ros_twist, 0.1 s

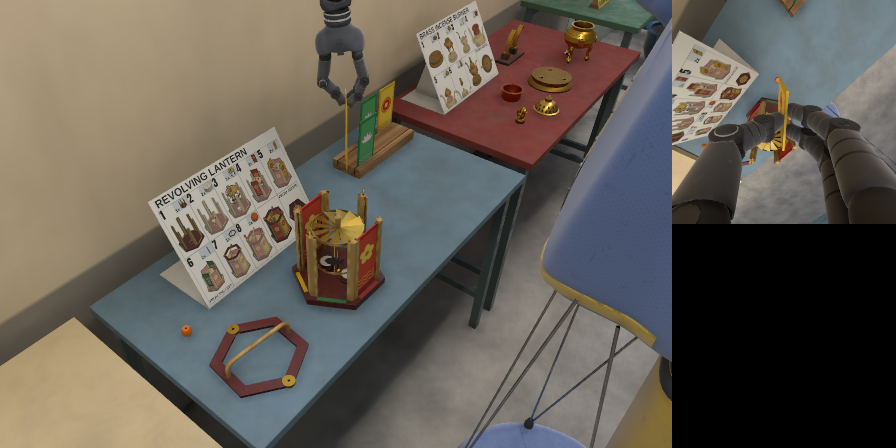R 766 -82 414, -11 -3 -99, -76 -64 10, 0, tips 0 -10 176, 15 11 178, -15 11 178. Base. Camera -2 899 1078, 48 -59 -65, -78 -63 0

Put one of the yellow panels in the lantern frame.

twist: {linear: {x: -0.056, y: 0.236, z: 0.050}, angular: {x: 0.12, y: -0.01, z: 0.35}}
gripper: {position: 0.000}
thumb: {thumb_x: 0.000, thumb_y: 0.000, thumb_z: 0.000}
index: {index_x: 0.000, index_y: 0.000, index_z: 0.000}
middle: {middle_x: 0.000, middle_y: 0.000, middle_z: 0.000}
cmd_vel: {linear: {x: 0.000, y: 0.000}, angular: {z: 0.00}}
